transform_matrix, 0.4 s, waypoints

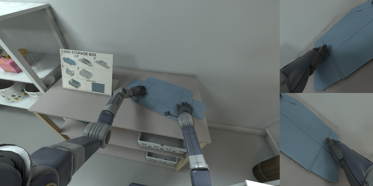R 604 -185 766, 21 -5 -98, 94 -25 22, 31, tips 55 104 74, 27 145 96, 4 156 99, -17 145 96, -39 120 89. L 721 137 767, 20 -9 -98, -88 41 -22, 29, tips 56 -104 74, 27 -142 99, 4 -155 100, -18 -145 98, -39 -120 89. Base. Camera 112 14 1463, 69 12 -72, 17 -99 0
right matrix: 0.253 0.944 0.211 0.604 0.967 -0.248 -0.052 -0.185 0.003 0.217 -0.976 0.766; gripper: 0.031; thumb: 0.055 0.104 0.074; index: 0.027 0.145 0.096; middle: 0.004 0.156 0.099; ring: -0.017 0.145 0.096; little: -0.039 0.120 0.089
left matrix: -0.422 -0.884 0.201 0.721 -0.906 0.412 -0.092 0.137 -0.002 -0.221 -0.975 0.767; gripper: 0.029; thumb: 0.056 -0.104 0.074; index: 0.027 -0.142 0.099; middle: 0.004 -0.155 0.100; ring: -0.018 -0.145 0.098; little: -0.039 -0.120 0.089
base: 0.000 0.000 0.000

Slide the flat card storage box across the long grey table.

right matrix: 0.240 0.950 0.200 0.591 0.971 -0.235 -0.052 -0.184 -0.003 0.207 -0.978 0.757; gripper: 0.029; thumb: 0.056 0.104 0.075; index: 0.027 0.142 0.097; middle: 0.004 0.153 0.103; ring: -0.017 0.144 0.098; little: -0.040 0.122 0.086
left matrix: -0.403 -0.895 0.193 0.702 -0.915 0.394 -0.084 0.139 -0.001 -0.210 -0.978 0.759; gripper: 0.028; index: 0.027 -0.144 0.095; middle: 0.005 -0.153 0.103; ring: -0.018 -0.145 0.097; little: -0.040 -0.122 0.086
